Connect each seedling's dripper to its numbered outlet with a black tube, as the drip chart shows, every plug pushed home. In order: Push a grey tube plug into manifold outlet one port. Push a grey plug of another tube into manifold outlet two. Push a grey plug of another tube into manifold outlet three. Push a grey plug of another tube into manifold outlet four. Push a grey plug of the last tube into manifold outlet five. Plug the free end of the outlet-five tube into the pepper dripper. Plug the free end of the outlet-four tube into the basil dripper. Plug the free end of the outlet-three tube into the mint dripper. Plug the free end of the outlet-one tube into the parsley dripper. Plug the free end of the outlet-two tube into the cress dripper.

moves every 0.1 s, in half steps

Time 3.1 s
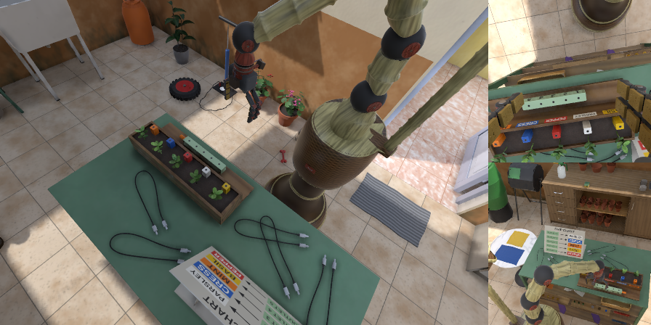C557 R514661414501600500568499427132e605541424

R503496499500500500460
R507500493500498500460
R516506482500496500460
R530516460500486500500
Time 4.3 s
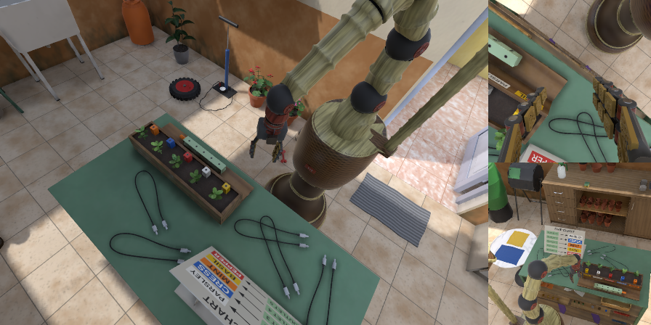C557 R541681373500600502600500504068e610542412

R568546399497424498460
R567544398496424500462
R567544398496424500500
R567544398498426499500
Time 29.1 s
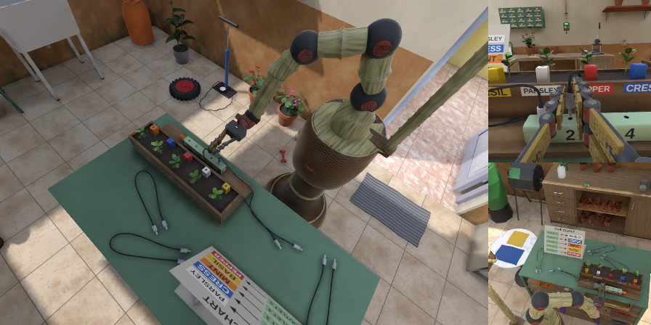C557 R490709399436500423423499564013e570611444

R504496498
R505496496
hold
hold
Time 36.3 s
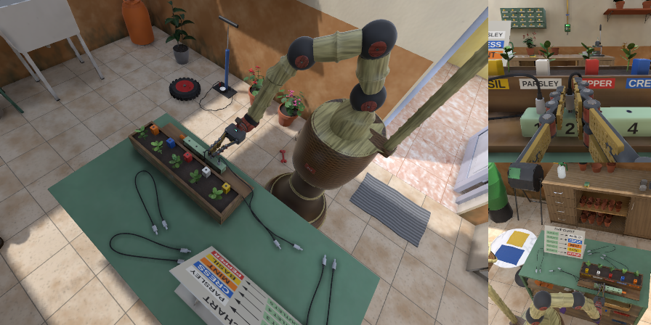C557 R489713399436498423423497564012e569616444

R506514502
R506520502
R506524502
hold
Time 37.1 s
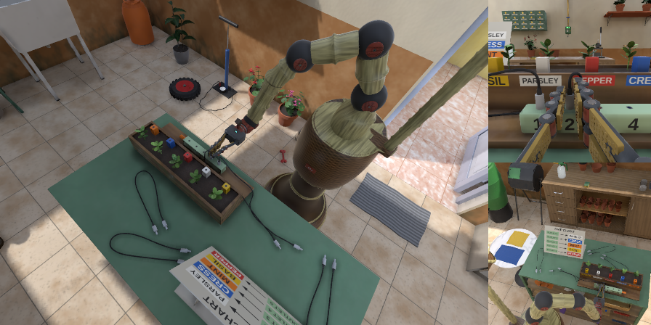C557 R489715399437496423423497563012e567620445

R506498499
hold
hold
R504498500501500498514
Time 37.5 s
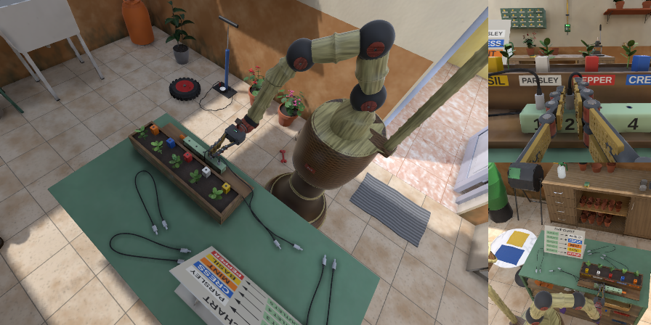C557 R489715399436498423423497564012e568618444

hold
hold
hold
hold
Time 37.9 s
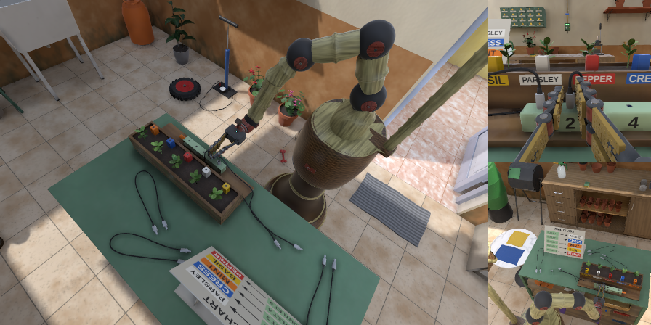C557 R490715399436499423423497564022e568618445

hold
R504496500
R511494509500502500500
R521490523500506500500
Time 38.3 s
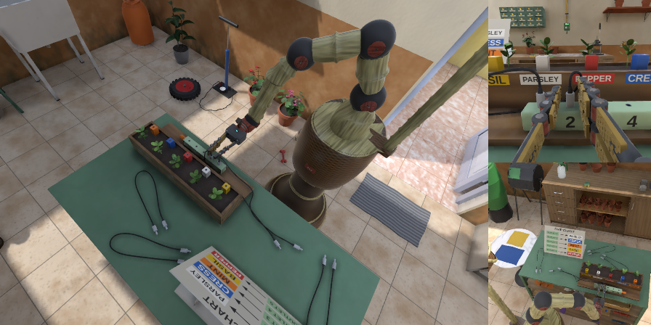C557 R490715399436499423423497564026e569617445

R539480546500512500500
R556470557495516497500
R576460522477514481500
R587456475460512465500
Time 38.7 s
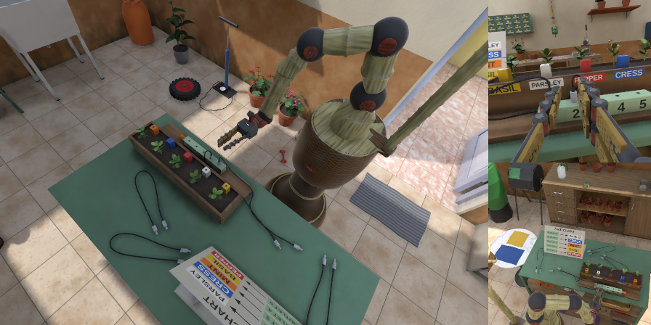C557 R503709407428498431431511572027e576610448

R586458431462512467500
R583464410473512478500
R578468403485512493500
R578470403493512500500
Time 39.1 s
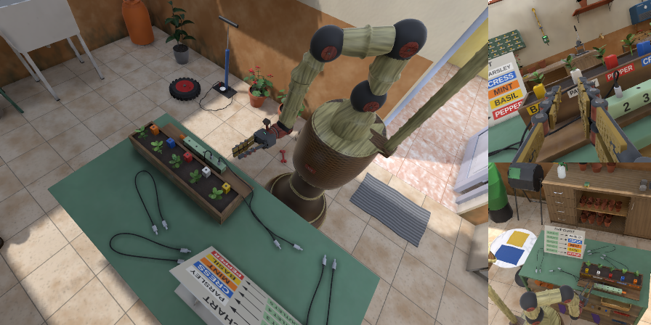C557 R520702389421498439441531575027e582600434

R576470406496508500500
R575470408497504498500
R571472410501502491500
R571476410506500483500
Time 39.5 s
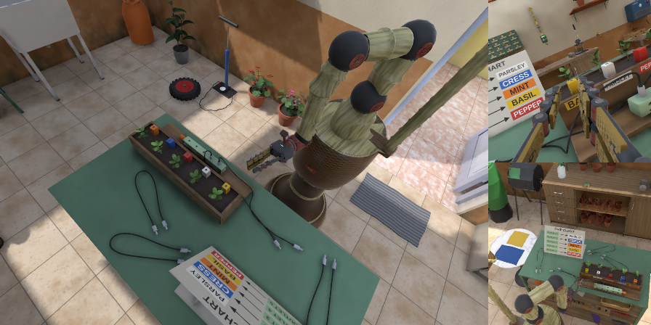C557 R533698373419501442446534577027e591593414

R570478407514494474500
R571484406523488467500
R572488408530482464500
R572494413533478462500
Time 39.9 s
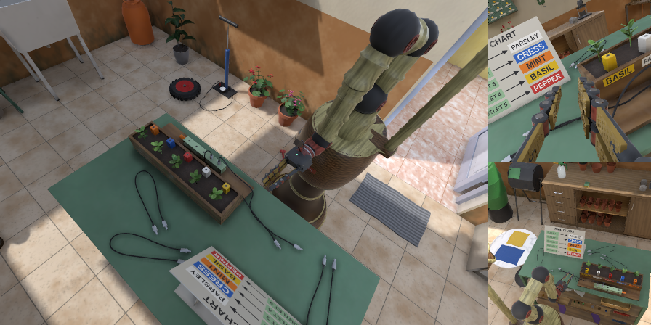C557 R549695351427531439448533579026e608573403

R568498415535476463500
R567502417537474464500
R567506417539472465500
R568508415539472465500
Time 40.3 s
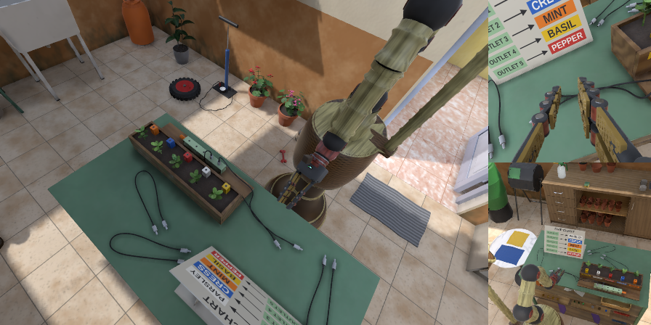C557 R564696334450563441442526577027e621556404

R568512415540472466500
R568514415543472470500
R568516415544472471500
R569518413546474472500
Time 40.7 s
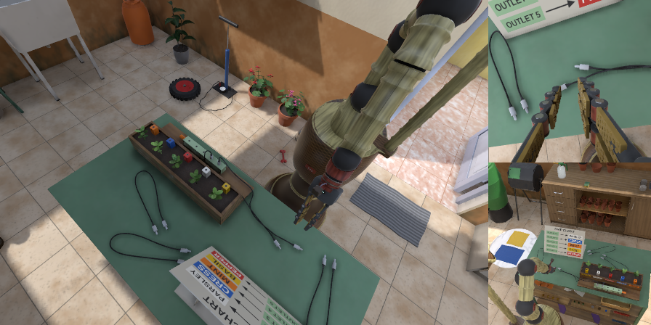C557 R579700316476587457433517572026e623552397

R569518413548470476500
R574520412551460483500
R575526410547456485500
R571532410542460486500
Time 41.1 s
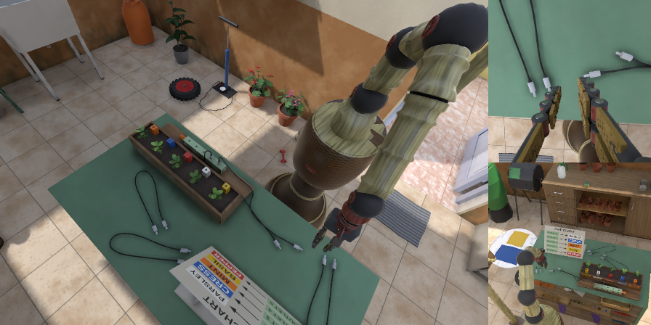C557 R594705298494599487417502556026e621557376

R561546422532470487500
R546560439520480491500
R525560464508490495500
R507544485
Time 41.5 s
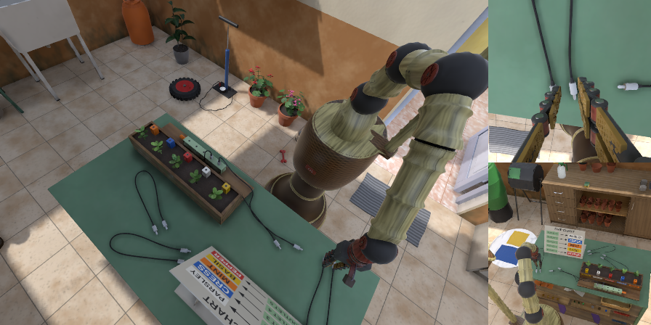C557 R604717286500600501411500545026e622570357

R497524501497500501500
R495510504
hold
hold
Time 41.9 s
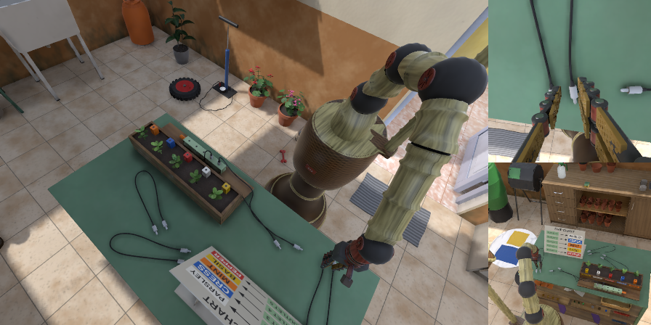C557 R603719286500600500411500545026e621572355

hold
hold
R498496503
R496496507
hold
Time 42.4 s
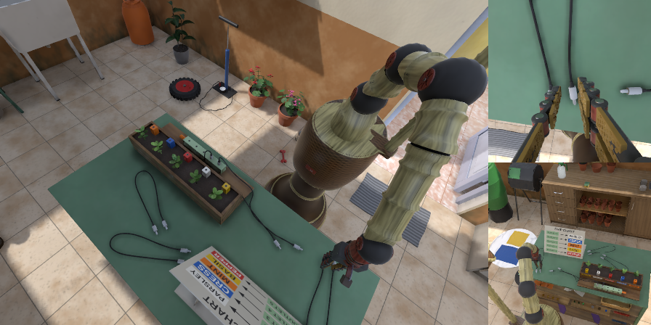C557 R603720286500600500411500545026e621572355

R498496506
hold
hold
R500504504
R500514504
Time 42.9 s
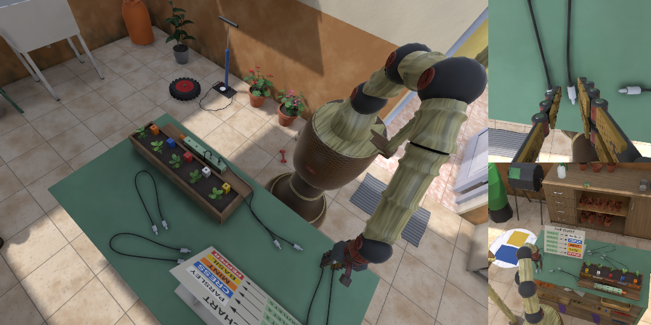C557 R602720286500600500411500545026e621572355

R500530504
R500536504
R500532504
R501520503
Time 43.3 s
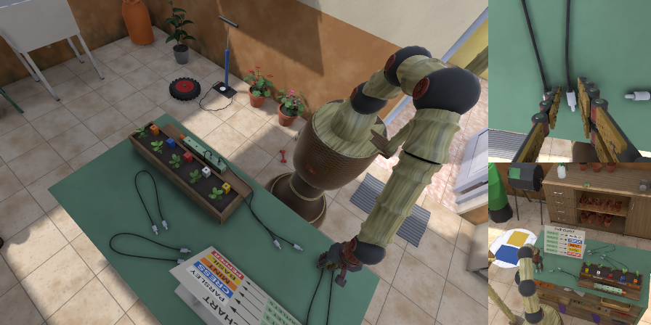C557 R602727287500600500411500545026e620577352

R501508503
hold
hold
R501496503500502500474
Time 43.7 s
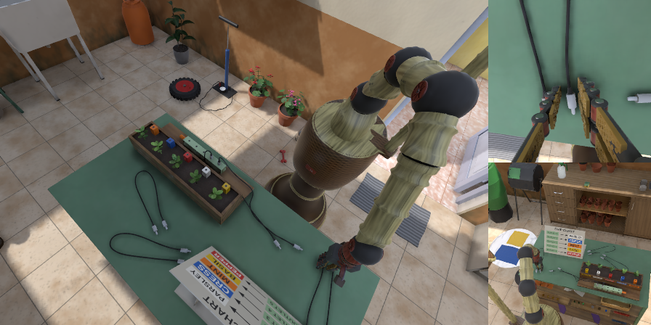C557 R602729287500600500411500545026e620577351

hold
hold
hold
hold
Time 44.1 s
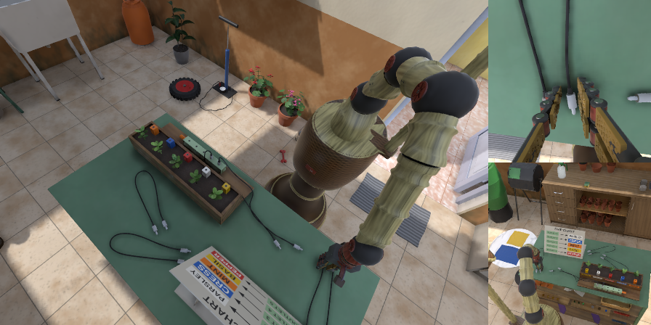C557 R602729287500600500411500546023e620577351

hold
hold
hold
hold
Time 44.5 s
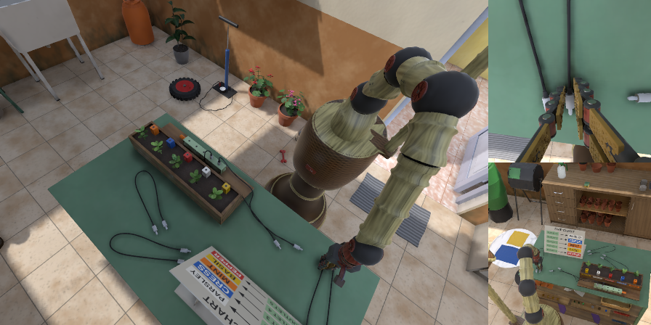C557 R602729287500600500411500546013e620577351

hold
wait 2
R500482504
R500464504
R496432507497500501500
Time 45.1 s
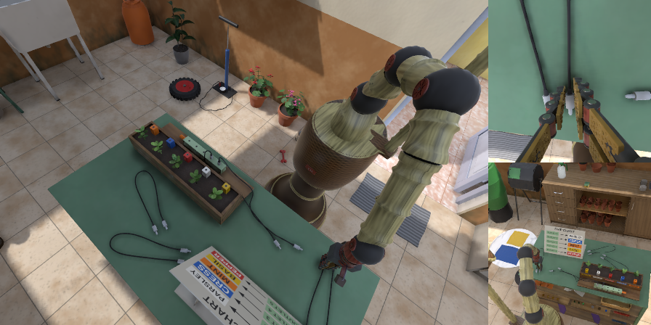C557 R602727287500600500411500546013e620575353

R490410515497504501500
R472400537489520502500
R453410560481538504500
R436430583470538507500
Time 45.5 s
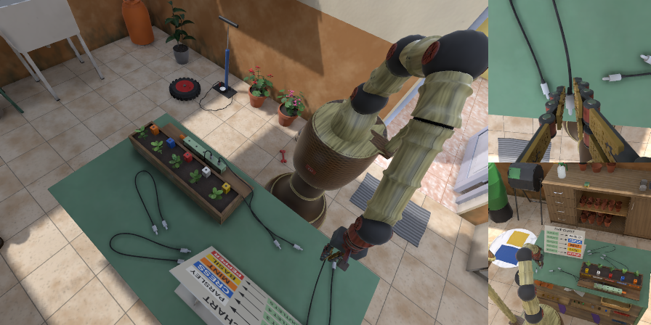C557 R597708293497600492418503558013e621562368

R426450591461532513500
R423470596458526518500
R427480593460524522500
R444488571469518519500
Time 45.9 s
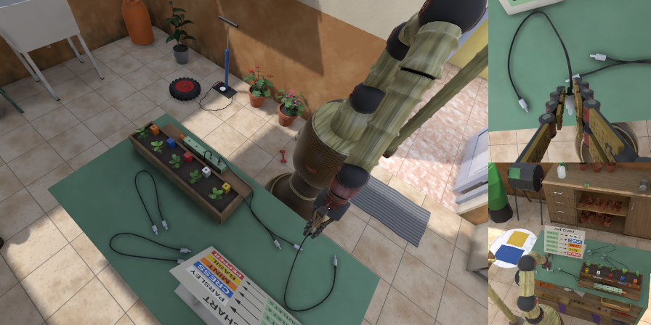C557 R581700312482592465431514571013e622552391

R465490544481512512500
R472492530487508509500
R474494531489508510500
R473494535489508510500
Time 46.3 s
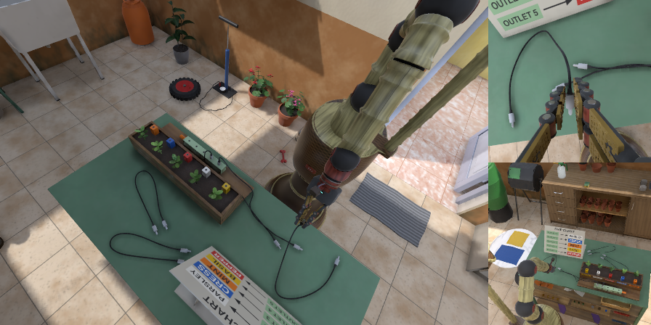C557 R575699319473586456435518574013e623552399

R473492535487508509500
R475492532489508507500
R481494526491508506500
R486496519494506506500
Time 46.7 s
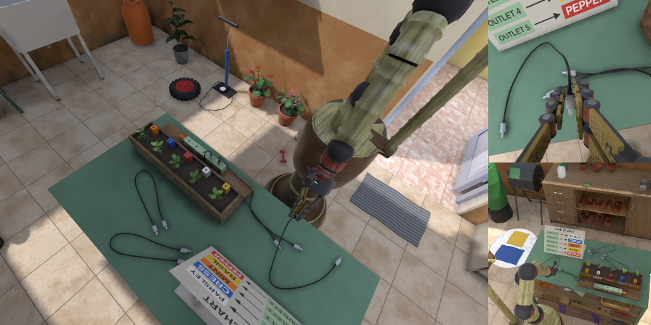C557 R571699325466580451438520576013e624553403

R488496516494504506500
R489496517494504506500
R489494517494504506500
R493494515493504503500
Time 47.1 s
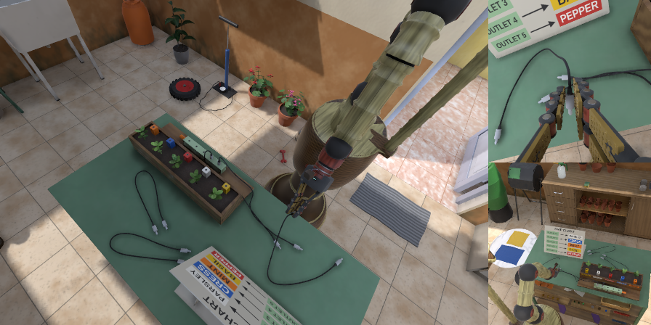C557 R568698328462577449439521577013e624553404

R494496513492502502500
R490496515493504503500
R483494520496506507500
R484494521496506507500
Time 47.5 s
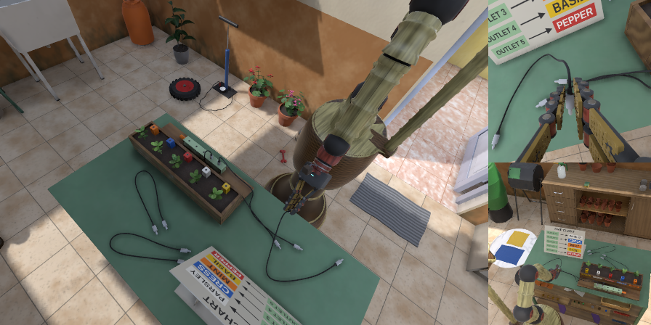C557 R566698331458574446441523577013e624554406

R487496520494506506500
R489494517494506506500
R488494516495504504500
R486496519494504506500
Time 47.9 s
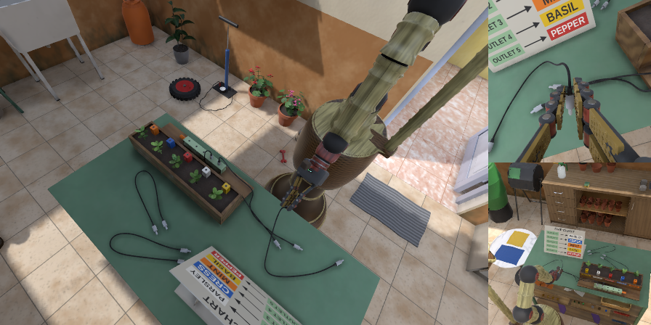C557 R563697334454570445443524579013e623555407

R464492546483514515500
R439488578471524527500
R425484600467528534500
R422484602467530538500
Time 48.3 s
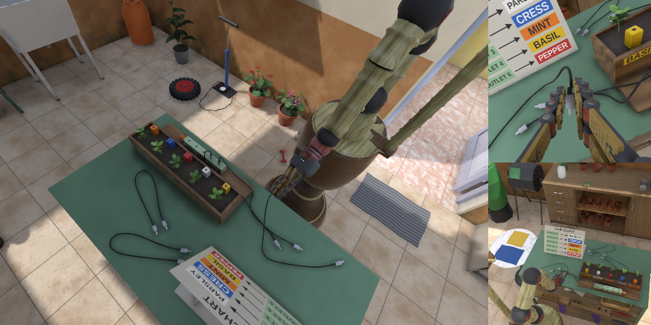C557 R553696347437552442449529581013e619560409

R422484597468528539500
R424486591469526537500
R419486591472520537500
R414488595474514538500
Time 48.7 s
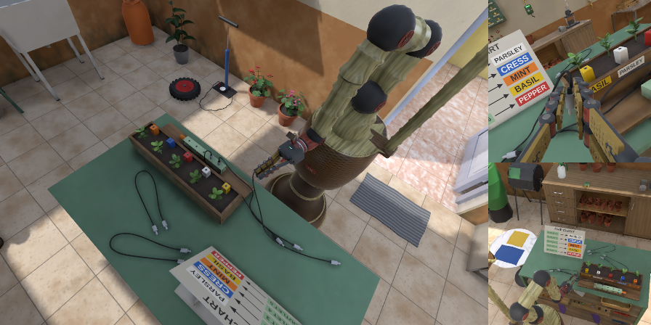C557 R536693365419521446454534582013e606575410

R410490597480508532500
R408494593488502526500
R403496586495496516500
R400500579500490507500
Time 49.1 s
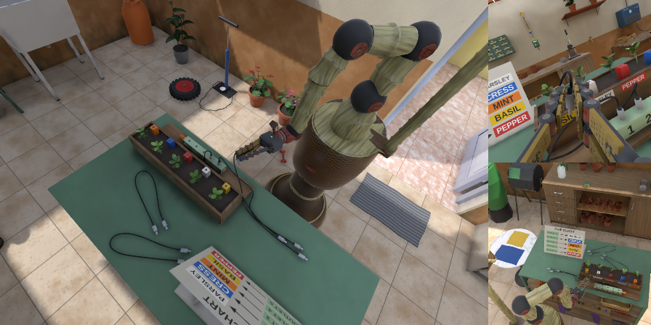C557 R517692383416500445448533579013e592590423

R398504572512486507500
R399508571524484515500
R400516569531484522500
R401524567533486526500
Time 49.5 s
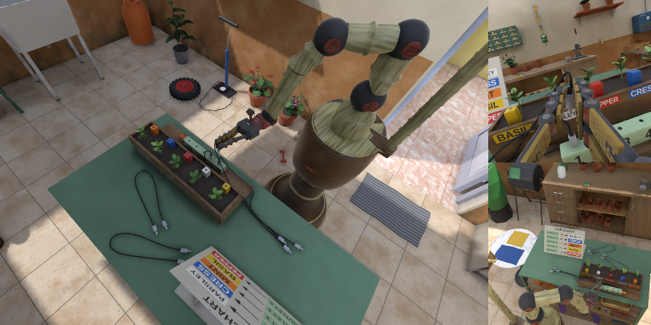C557 R495695398424499435436517575013e582597437

R415542555528492523500
R439560540519500514500
R470560521
R491544506
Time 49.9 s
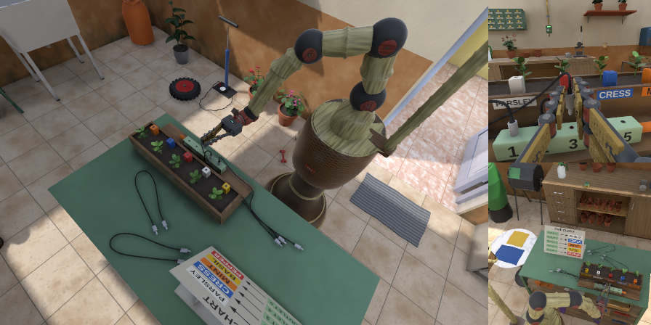C557 R481706407427499432432499573013e573611444

R503522499
hold
R504498498
hold
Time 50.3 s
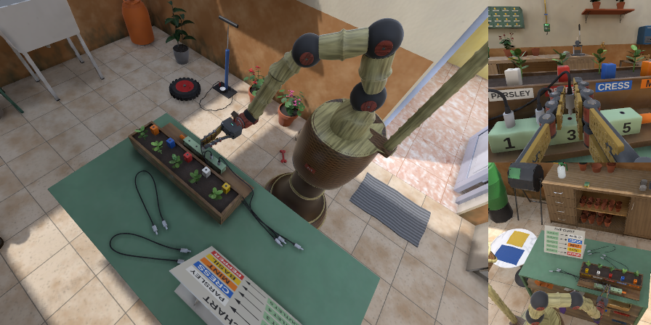C557 R481709407426500433433499574013e572613444

hold
hold
hold
hold
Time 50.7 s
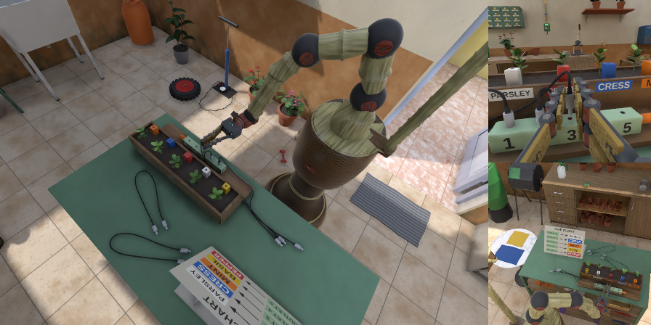C557 R481709407426500433433499574013e572613444

hold
hold
R507496497
hold
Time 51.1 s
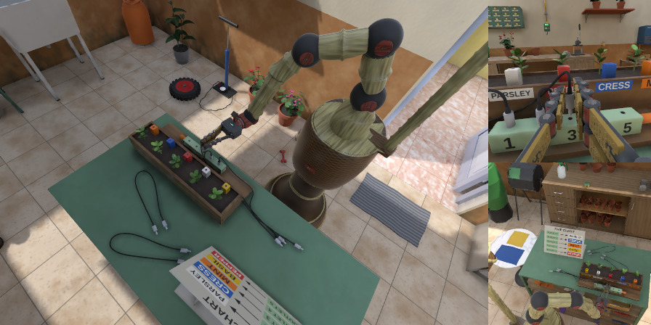C557 R481709407426500433433499574013e572613444

hold
hold
hold
hold
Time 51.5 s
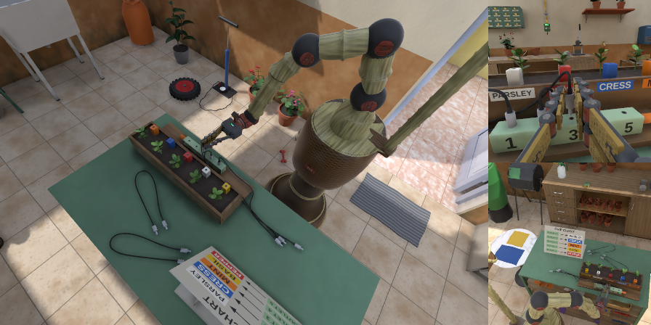C557 R481709406426500433433499574013e572613444

R500500500501500503500
R500506500
R501510498501500503500
R503508499
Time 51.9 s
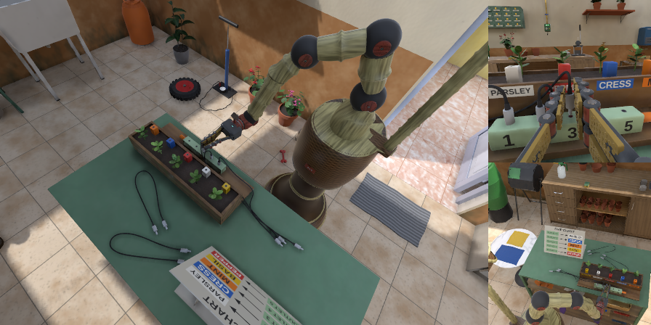C557 R481711406426499433433498574013e571615444

R503506499
R503506499
R503504499
Re507514500
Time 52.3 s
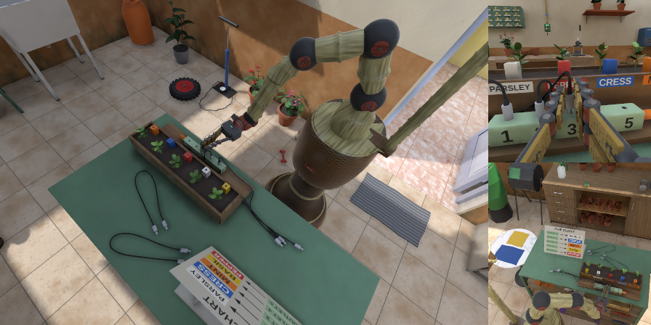C557 R481713406426498433433498574013e570617444

hold
R503498499
hold
R503506499
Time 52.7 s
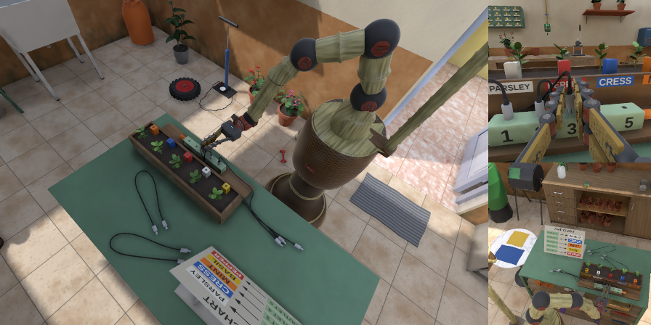C557 R481713406426499433433498574013e571617444

R504516500
R504524500
R504524500
R504522500
